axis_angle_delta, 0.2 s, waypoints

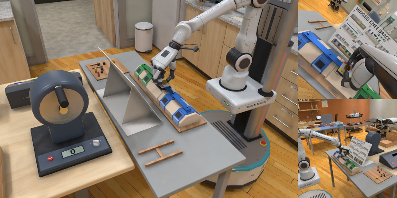R 552 -3 92, 0 0 -100, 97 24 0, 17, tips 24 40 155, 24 94 156, 9 62 105, -14 57 94, -30 56 85. Base. Camera 1107 1013 825, -34 -73 -59, -91 41 2

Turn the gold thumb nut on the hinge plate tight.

position: 0.2 0.1 0.0; rotation: 0.03 0.00 1.00 17.0; gripper: 1.8; thumb: 0.0 0.0 -0.1; index: 0.0 0.0 0.0; middle: 0.0 0.0 -0.1; ring: 0.0 0.0 -0.1; little: 0.0 0.0 -0.1
base: 0.0 -0.1 0.0
